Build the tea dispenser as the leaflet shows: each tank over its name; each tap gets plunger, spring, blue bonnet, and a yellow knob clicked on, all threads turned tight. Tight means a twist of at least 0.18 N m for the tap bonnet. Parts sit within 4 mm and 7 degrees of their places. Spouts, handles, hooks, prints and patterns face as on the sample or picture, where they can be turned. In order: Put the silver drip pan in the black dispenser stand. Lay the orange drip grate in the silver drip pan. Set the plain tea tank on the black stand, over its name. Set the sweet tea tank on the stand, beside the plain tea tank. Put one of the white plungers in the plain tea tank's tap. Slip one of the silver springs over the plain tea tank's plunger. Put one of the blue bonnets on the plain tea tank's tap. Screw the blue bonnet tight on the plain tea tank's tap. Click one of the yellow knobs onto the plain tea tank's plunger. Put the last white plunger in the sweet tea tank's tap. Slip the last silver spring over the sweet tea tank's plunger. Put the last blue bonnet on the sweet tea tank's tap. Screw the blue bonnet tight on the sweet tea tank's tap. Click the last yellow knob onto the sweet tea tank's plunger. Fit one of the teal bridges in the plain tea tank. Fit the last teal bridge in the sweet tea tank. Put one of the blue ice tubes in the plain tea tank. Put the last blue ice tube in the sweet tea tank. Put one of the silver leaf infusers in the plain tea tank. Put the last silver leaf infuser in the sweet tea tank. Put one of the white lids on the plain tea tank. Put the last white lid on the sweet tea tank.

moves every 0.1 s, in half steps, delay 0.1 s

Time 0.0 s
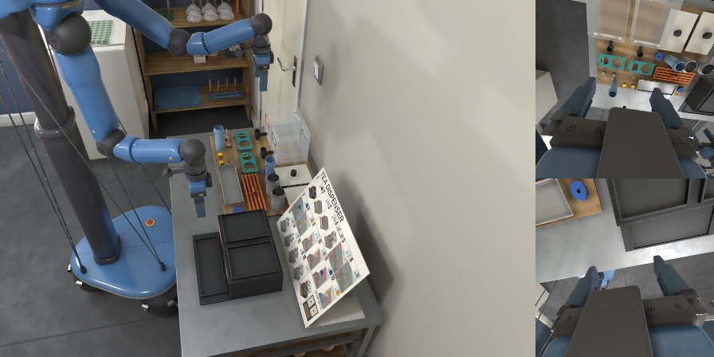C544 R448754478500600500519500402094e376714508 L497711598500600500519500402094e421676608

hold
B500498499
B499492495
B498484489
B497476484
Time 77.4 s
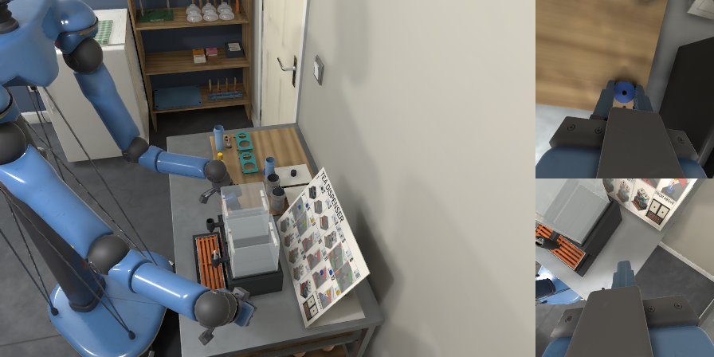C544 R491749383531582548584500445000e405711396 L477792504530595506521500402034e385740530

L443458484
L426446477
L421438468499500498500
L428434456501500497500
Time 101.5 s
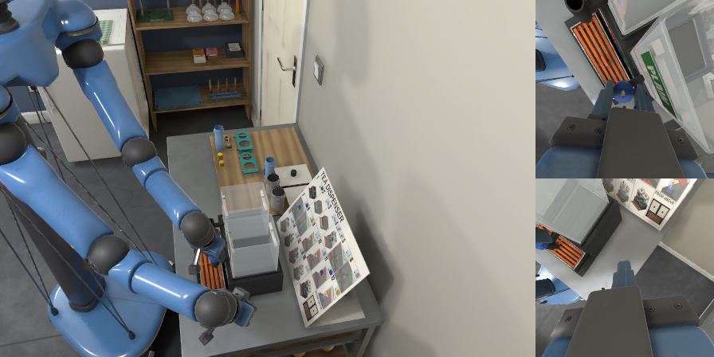C544 R491749383531582548584500445000e405711396 L465758429514595528589500455034e409698477

L500500500500550500500
L500500500500564500500
L499500498500570500500
L501502497500570500500
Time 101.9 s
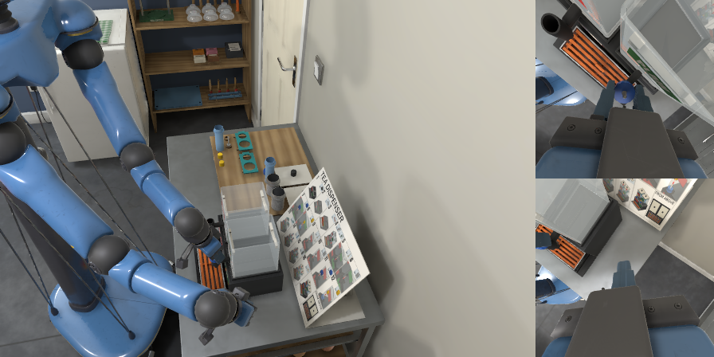C544 R491749383531582548584500445000e405711396 L465758429525595519561500421034e403709482

L501502497500570500500
L501502497500570500500
L500502500500570500500
L500502500500570500500
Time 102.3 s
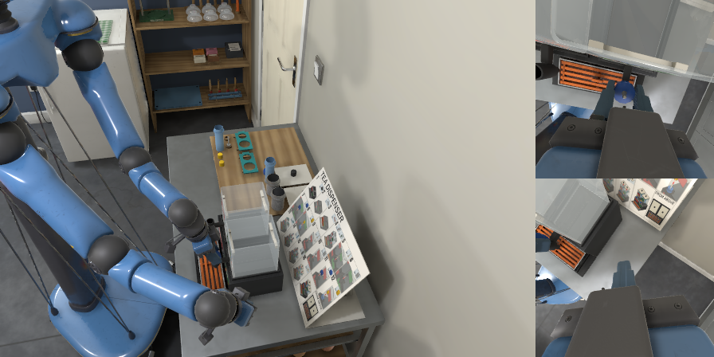C544 R491749383531582548584500445000e405711396 L466758429531595504512500401034e399718489

L499502498500570500500
L499502498500570500500
L499502498500570500500
L499502498500568500510
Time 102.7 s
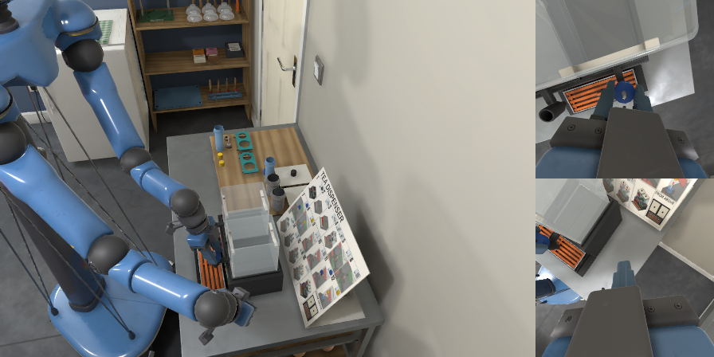C544 R491749383531582548584500445000e405711396 L465758428529595487459500409034e398723495

L498502501501554502500
L498502501501536502500
L502500499500504500500
L503498501500470500500
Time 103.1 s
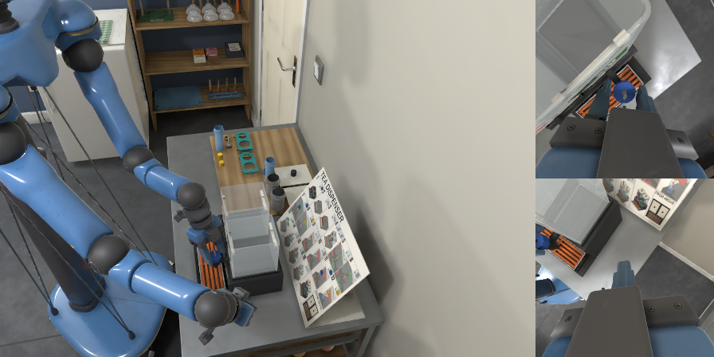C544 R491749383531582548584500445000e405711396 L465759428524595481438500422044e399724497

L501498502500444500500
L501498502500426500500
L498498501500418500500
L499498503500418500500
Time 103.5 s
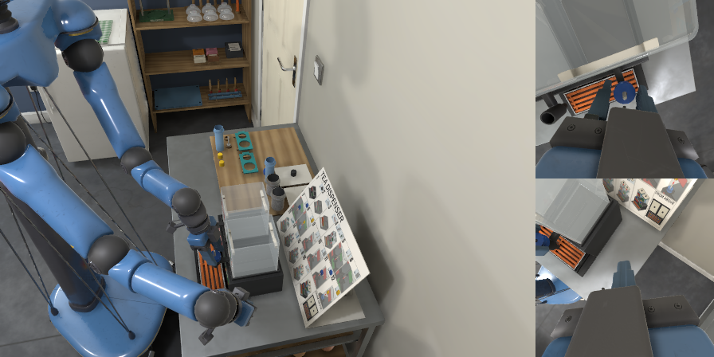C544 R491749383531582548584500445000e405711396 L466759428531595495485500401044e399721492

L499500503502420499500
L501500502502418499500
L499498503499418498500
L499498503499418498500
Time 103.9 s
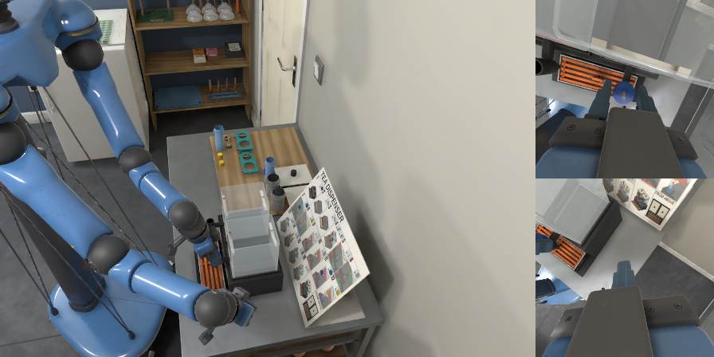C544 R491749383531582548584500445000e405711396 L466759429528595515546500411044e402713484

L499498503500418500500
L499496503498422501485
L497498504497436499500
L498500501500456500500
